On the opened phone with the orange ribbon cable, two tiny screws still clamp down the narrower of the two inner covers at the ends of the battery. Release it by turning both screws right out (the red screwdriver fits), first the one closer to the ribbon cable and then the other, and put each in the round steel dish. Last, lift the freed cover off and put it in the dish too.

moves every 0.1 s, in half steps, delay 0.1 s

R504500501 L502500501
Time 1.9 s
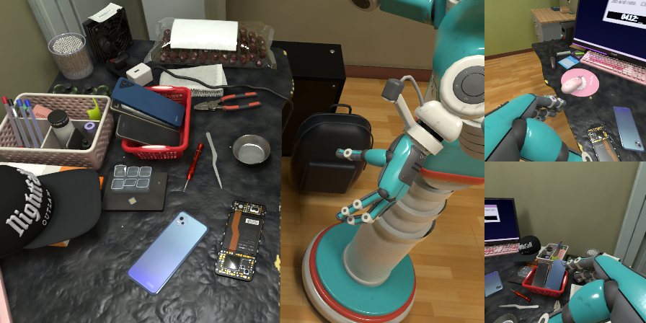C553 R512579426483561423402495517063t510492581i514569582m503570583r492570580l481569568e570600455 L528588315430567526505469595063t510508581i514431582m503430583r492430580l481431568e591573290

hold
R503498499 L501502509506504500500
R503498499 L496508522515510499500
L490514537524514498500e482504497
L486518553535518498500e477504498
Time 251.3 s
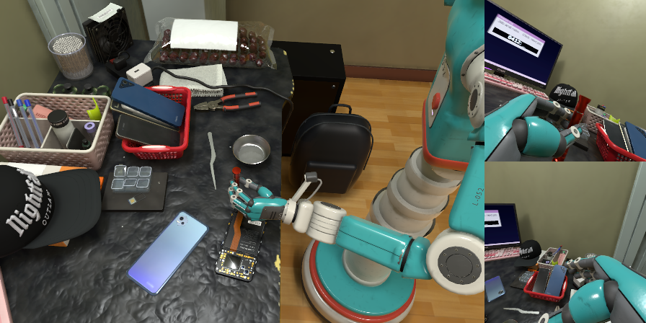C553 R512570426484561423402495517063t510492581i514569582m503570583r492570580l481569568e576584460 L497632344428505569568528568006t513474581i513457584m502460583r492462580l486474540e578622308

L503500503501462498500
L503500503500462500500
L503500503498464499500
L505500504501464498500
L503500503500464500500
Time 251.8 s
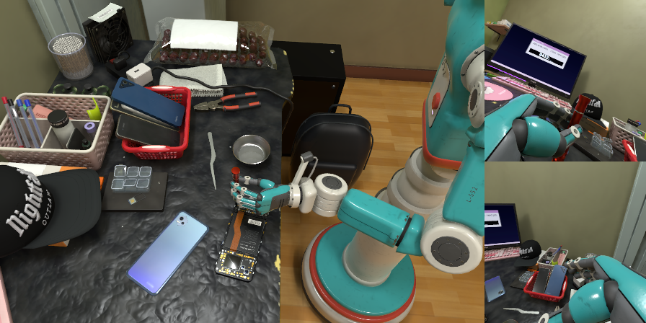C553 R512570426484561423402495517063t510492581i514569582m503570583r492570580l481569568e576584460 L497632344409506542542527587006t513474581i513457584m502460583r492462580l486474540e581630320

L503500503500462500500
L501500503500462500500
L500500504500464500500
L500500504500464500500e475506544
L501500503500464500500e467500537
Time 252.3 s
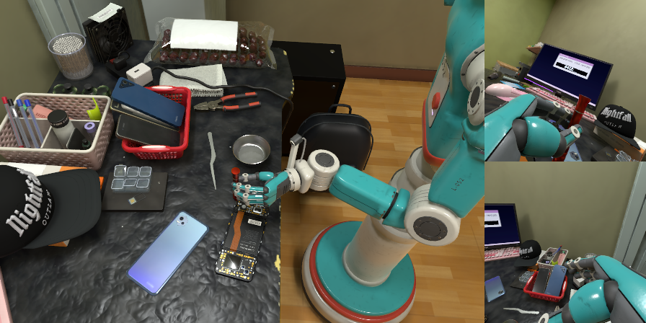C553 R512570426483561423402495517063t510492581i514569582m503570583r492570580l481569568e576584460 L497632345401506509511527596006t513474581i513457584m502460583r492462580l486474540e578634333

L501500503500462500500e465496536
L501500503502462501500e460494536
L499500502502464501500
L499502502500466500500e460488532
L500502500500478500500
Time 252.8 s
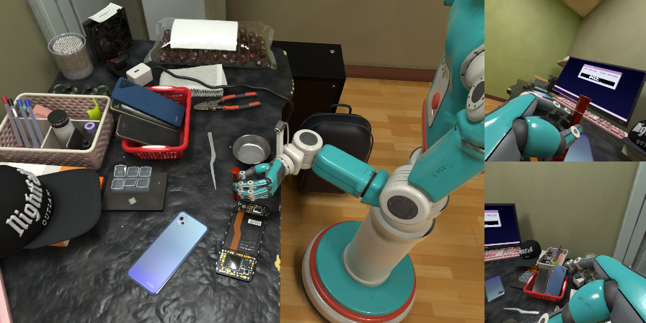C553 R512570427483561423402495517063t510492581i514569582m503570583r492570580l481569568e576584460 L497632345403506477479527594006t513474581i513457584m502460583r492462580l486474540e569632342

L501500496
hold
hold
hold
L503492499
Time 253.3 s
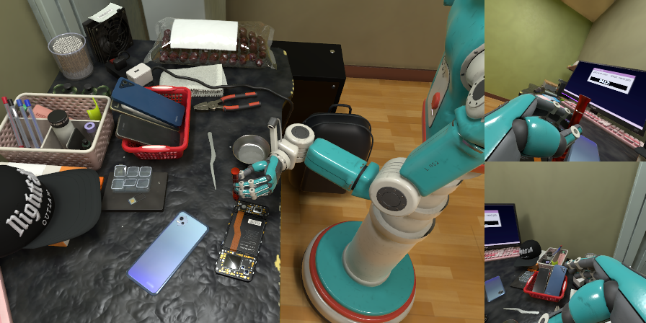C553 R512570426484561423402495517063t510492581i514569582m503570583r492570580l481569568e576584460 L497632345404506473476527593006t513474581i513457584m503460583r492462580l486474540e568632343

L503484499500502500500e494498493
L503482497500512500500e500500477
L503486497500528500500
L507490494500548500500
L507494492499564502500
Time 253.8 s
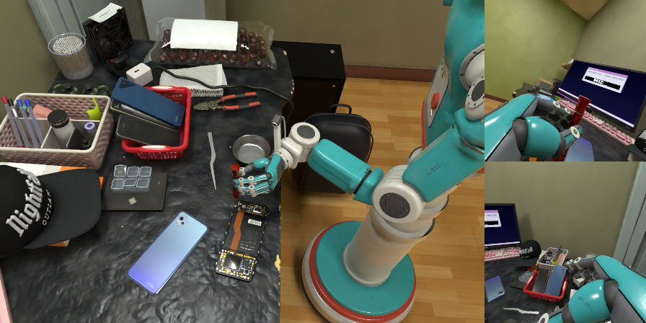C553 R512570426484561423402495517063t510492581i514569582m503570583r492570580l481569568e576584460 L497629345401506487489527596006t513474581i513457584m502460583r492462580l486474540e572632334

L506498489501576503500
L504500489500582500500
L504498491500584500500
L504498491500584500500e489428406
L501500492500582500500e475426426
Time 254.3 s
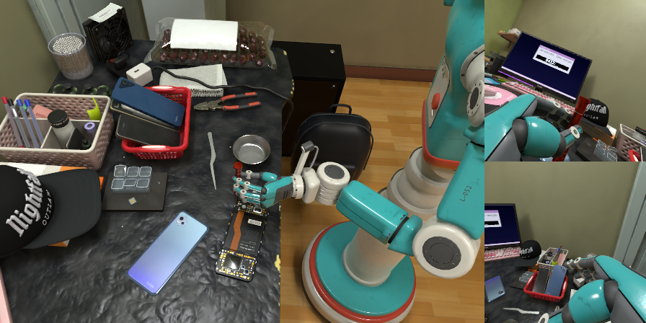C553 R512570426484561423402495517063t510492581i514569582m503570583r492570580l481569568e576584460 L498629345417505556555528579006t513474581i513457584m502460583r492462580l486474540e576620306

L500500494500578500500e461430451
L498502495500576500500
L498502493500574500500
L500502494501564498500
L501502498499550497500
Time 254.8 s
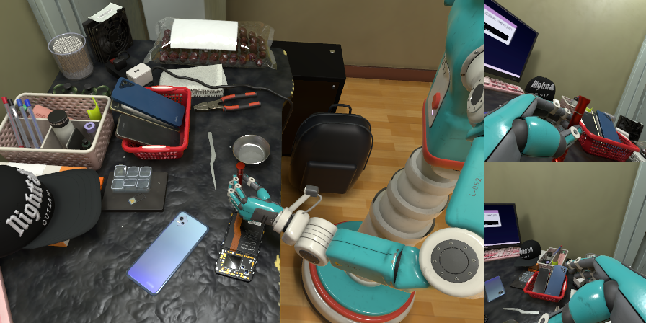C553 R512570426484561423402495517063t510492581i514569582m503570583r492570580l481569568e576584460 L499630344472506596593528525006t513474581i513457584m502460583r492462580l486474540e564605299

L501502503499530497500
L503500503
hold
hold
hold
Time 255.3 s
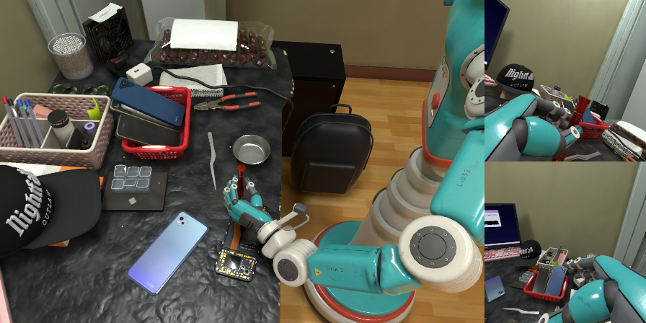C553 R512570426484561423402495517063t510492581i514569582m503570583r492570580l481569568e576584460 L499630344490507599596527508006t513474581i513457584m502460583r492462580l486474540e561605300

hold
hold
hold
hold
hold
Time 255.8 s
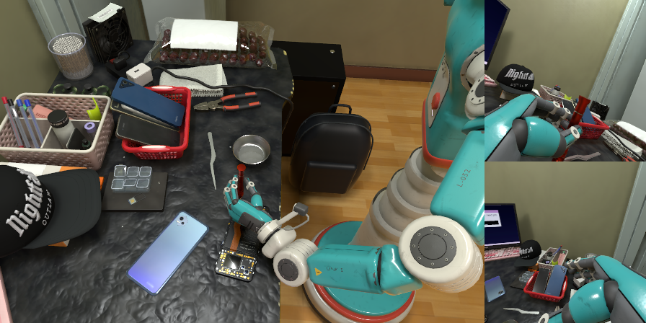C553 R512570426484561423402495517063t510492581i514569582m503570583r492570580l481569568e576584460 L499630344490507599596527508006t513474581i513457584m502460583r492462580l486474540e561605300

hold
hold
hold
hold
hold
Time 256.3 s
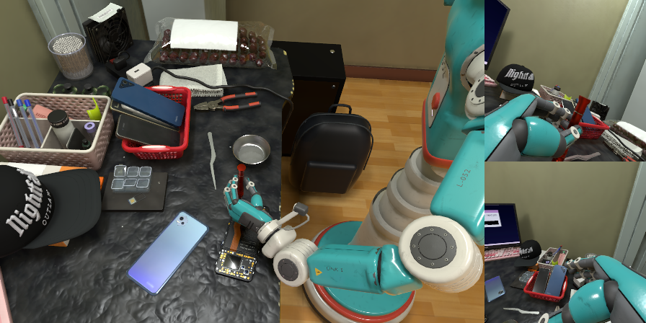C553 R512570426484561423402495517063t510492581i514569582m503570583r492570580l481569568e576584460 L499630344490506599596527508006t513474581i513457584m502460583r492462580l486474540e561605300

hold
hold
hold
hold
hold
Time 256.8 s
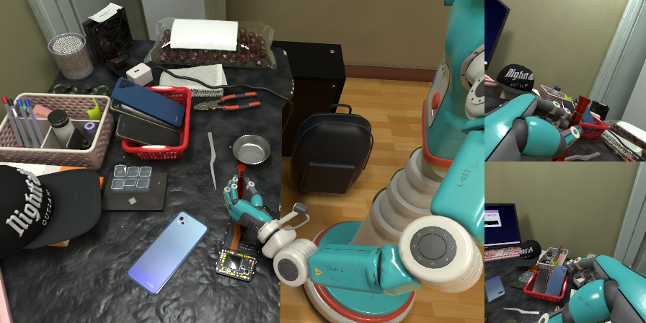C553 R512570426484561423402495517063t510492581i514569582m503570583r492570580l481569568e576584460 L499630344490506599596527508006t513474581i513457584m502460583r492462580l486474540e561605300

hold
hold
hold
hold
hold
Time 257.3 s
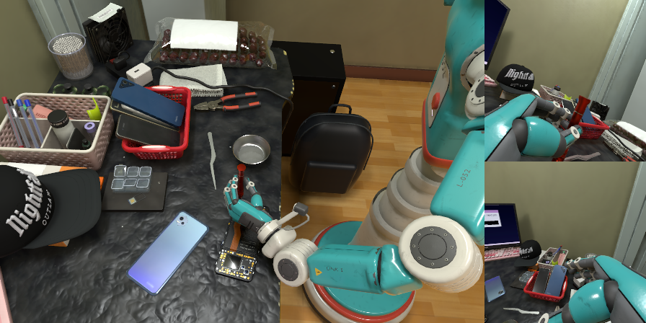C553 R512570426484561423402495517063t510492581i514569582m503570583r492570580l481569568e576584460 L499630344490506599596527508006t513474581i513457584m502460583r492462580l486474540e561605300

hold
hold
hold
hold
hold
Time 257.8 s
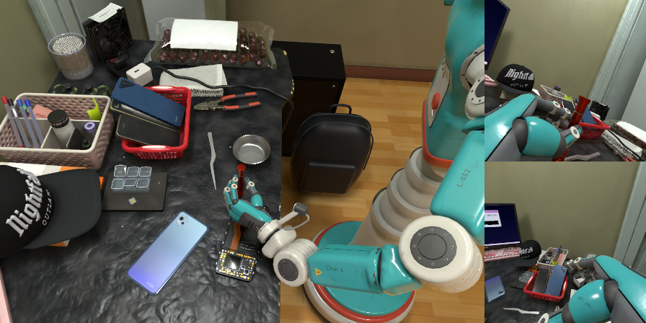C553 R512570426484561423402495517063t510492581i514569582m503570583r492570580l481569568e576584460 L499630344490506599596527508006t513474581i513457584m502460583r492462580l486474540e561605300

hold
hold
hold
hold
hold
